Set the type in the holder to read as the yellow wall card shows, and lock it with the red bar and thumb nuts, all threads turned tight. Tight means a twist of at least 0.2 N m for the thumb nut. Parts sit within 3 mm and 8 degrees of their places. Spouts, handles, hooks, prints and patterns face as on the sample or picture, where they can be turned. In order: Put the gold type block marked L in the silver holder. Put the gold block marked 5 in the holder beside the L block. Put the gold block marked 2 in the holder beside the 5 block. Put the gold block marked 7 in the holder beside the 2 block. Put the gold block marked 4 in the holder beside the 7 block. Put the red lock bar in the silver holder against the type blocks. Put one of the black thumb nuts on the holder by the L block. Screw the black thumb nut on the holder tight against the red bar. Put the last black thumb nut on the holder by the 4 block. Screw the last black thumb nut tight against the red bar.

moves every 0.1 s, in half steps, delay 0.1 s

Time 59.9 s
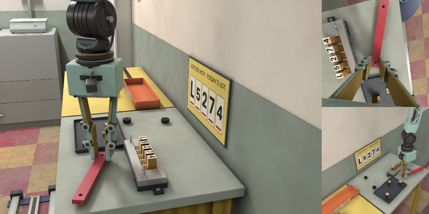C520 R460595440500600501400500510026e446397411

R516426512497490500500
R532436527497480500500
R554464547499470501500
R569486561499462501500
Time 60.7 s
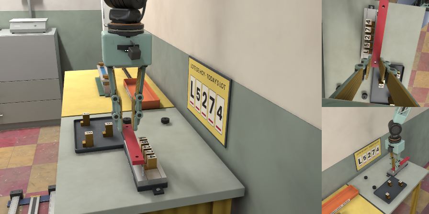C520 R478584455498600500403498475026e451396407

R503516500
hold
R499498499
hold
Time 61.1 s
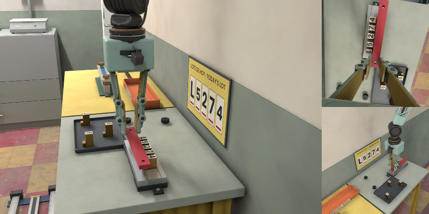C520 R478586455500600501403500475026e452396408

R500502500497500500500
R500504500
R500508500
R499510501
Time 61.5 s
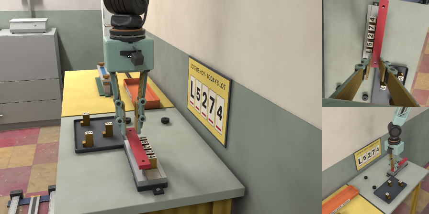C520 R478587455500600500403500474026e452397409

R500512500
R500512500
R500512500
R500512500
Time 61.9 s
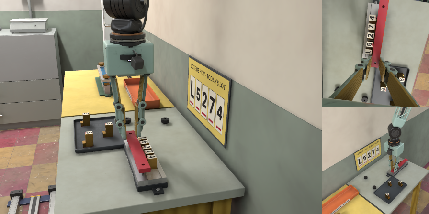C520 R478590456500600500403500475026e453399410

R500512500
R500510500
R500510500
R500510500
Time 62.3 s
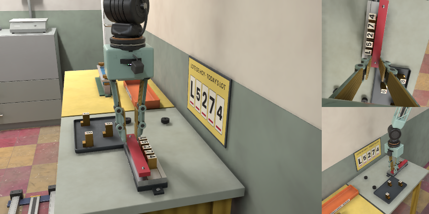C520 R478592456500600500403500475026e454401412

R499510499
R499506499
hold
hold
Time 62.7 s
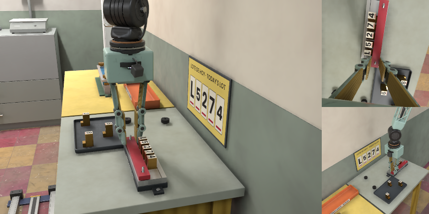C520 R478594455500600500403500475026e454402412

R500502500500500500510
R500500500
hold
hold
hold
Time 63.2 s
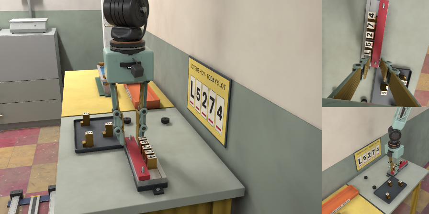C520 R478594455500600500403500475036e454402412

hold
R500484500
R500466503500498500500
R498446514500488500500
